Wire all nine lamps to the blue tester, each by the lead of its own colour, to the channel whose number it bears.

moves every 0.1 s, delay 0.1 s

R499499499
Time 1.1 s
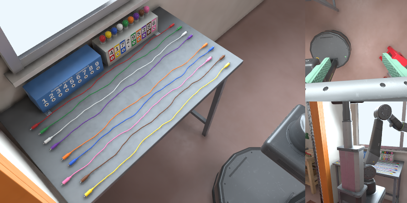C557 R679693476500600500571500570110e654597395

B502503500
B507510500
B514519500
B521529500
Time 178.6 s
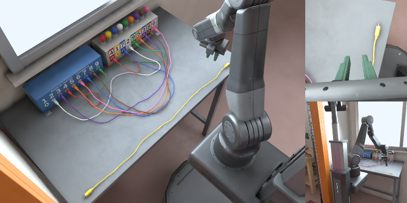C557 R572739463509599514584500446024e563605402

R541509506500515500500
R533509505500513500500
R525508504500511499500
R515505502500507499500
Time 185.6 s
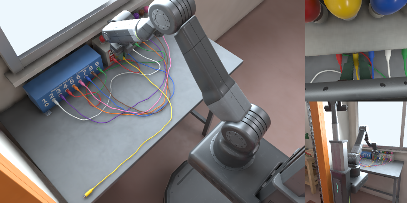C557 R468748472488599512571500571010e516629408

R495499504
R495500506
R493500508
R492500509
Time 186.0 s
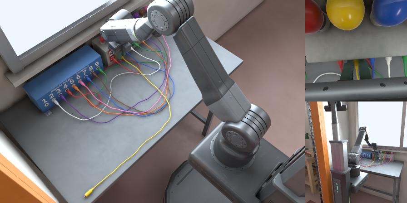C557 R467748473488599511571500571010e515630409

R492500509502501501500
R495500506
hold
hold
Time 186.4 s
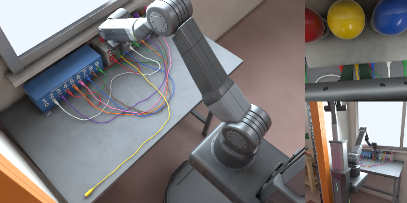C557 R466748474489599511571500570010e514632410

R498499503
R501499500
R502499499
hold
hold
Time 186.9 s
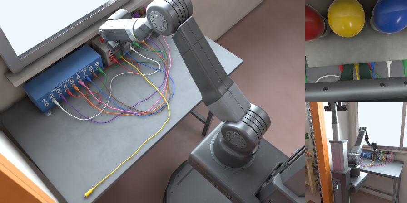C557 R466748474488599512571500570010e515631409

R502499499500500500514
hold
hold
hold
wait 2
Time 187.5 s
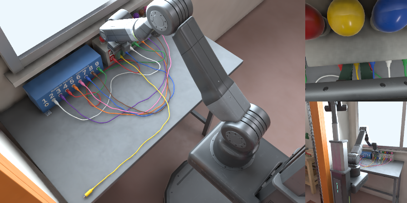C557 R466748474488599512571500570024e515630409

R500498499500499500500
R502490492500496500500
R503482483500492500500
R503478472500489500500
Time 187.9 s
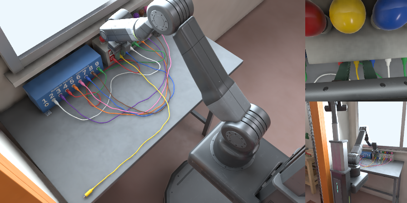C557 R466746473488599512569500572024e516629408

R501479462500486500500
R498483454500485500500
R496489448500485500500
R495494446500485500500
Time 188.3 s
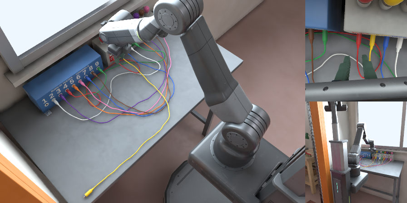C557 R466738457486598510554500584024e520620398

R495496445500484500500
R495498445499484500500
R494500445499485500500
R494501445500485500500
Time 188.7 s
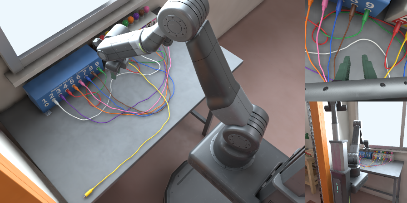C557 R464736434484598506533499594024e522613386

R493501444500485500500
R493501444499485500500
R493501445499485500500
R493500446500485500500
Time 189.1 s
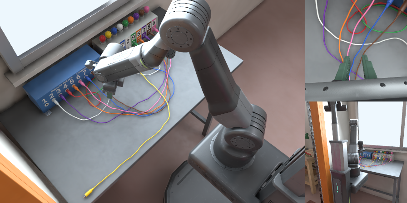C557 R460737410483599503512499599024e522610374

R494500445500484500500
R493500445499484500500
R493499446499485500500
R493499446499485500500
